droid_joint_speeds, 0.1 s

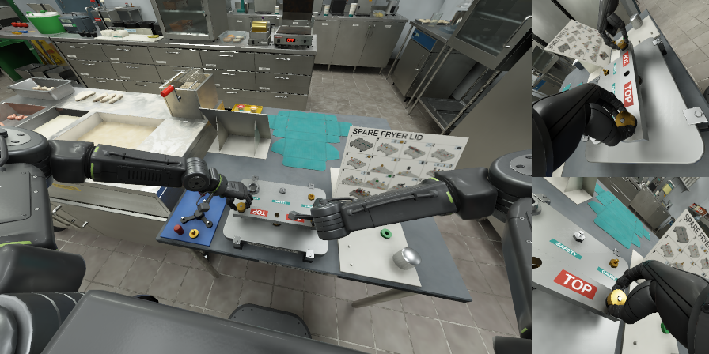R joints 94 30 -124 128 37 -80 124, 428 -92 916, 0 1 -100, 98 -19 0, 22, tips 12 22 104, 21 54 105, 11 58 105, -9 36 47, -18 35 42. L joints 99 58 -128 119 84 -24 -9, 428 155 916, 0 0 -100, -40 92 0, 21, tips 17 -23 104, 19 -58 105, 4 -57 105, -9 -36 47, -18 -35 43. Torso joints 770. Base. Camera 132 15 1437, 64 12 -76, 18 -98 0

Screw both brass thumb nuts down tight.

[-0.53, 0.52, 0.46, 0.09, -0.57, 0.04, -0.93, 1.00, 0.000, 0.000, 0.000, 0.000, 0.000, 0.000, 0.000, 0.000, 0.000, 0.000, 0.000, 0.000, 0.000, 0.000, 0.000, -0.11, 0.05, 0.05, 0.22, -1.45, 0.00, 1.81, 0.92, 0.000, 0.000, 0.000, 0.000, 0.000, 0.000, 0.000, 0.000, 0.000, 0.000, 0.000, 0.000, 0.000, 0.000, 0.000, 0.018, 0.000, 0.000, 0.00]
